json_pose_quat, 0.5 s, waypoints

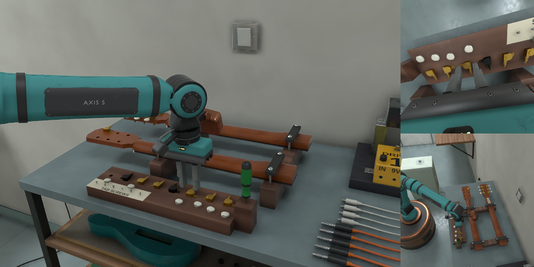R 609 -504 68, 0 0 -100, 6 100 0, 26. Base. Camera -72 -845 555, 83 37 -42, 39 -92 -4
{"arm": {"position": [0.609, -0.504, 0.068], "rotation": [0.001, 0.028, 1.000, -0.002], "gripper": 0.026}, "base": [0.000, 0.000, 0.000]}

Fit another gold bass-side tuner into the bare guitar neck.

{"arm": {"position": [0.610, -0.505, 0.054], "rotation": [-0.002, 0.027, 1.000, -0.001]}}
